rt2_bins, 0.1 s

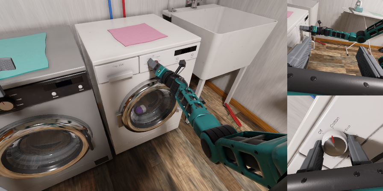R 700 -384 775, 100 1 0, 0 -76 -66, 51. L 481 116 992, -7 -99 -13, -100 7 1, 94. Camera 115 -37 1174, 66 -33 -67, -44 -90 0

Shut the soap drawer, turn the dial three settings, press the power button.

0 128 128 128 170 128 128 142 128 128 128 128 128 128 0
